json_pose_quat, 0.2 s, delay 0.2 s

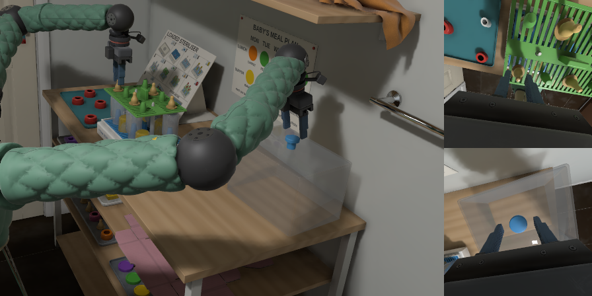R 930 -104 244, 25 6 -97, 24 -97 0, 64. L 516 409 217, 0 0 -100, 22 -98 0, 30. Camera 257 -1306 798, 33 85 -42, 94 -31 10
{"right": {"position": [0.930, -0.104, 0.244], "rotation": [0.014, -0.984, -0.120, -0.130], "gripper": 0.064}, "left": {"position": [0.516, 0.409, 0.217], "rotation": [0.002, -0.994, -0.111, 0.002], "gripper": 0.030}}

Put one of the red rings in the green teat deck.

{"left": {"position": [0.525, 0.423, 0.218], "rotation": [0.002, -0.994, -0.111, 0.003], "gripper": 0.064}}
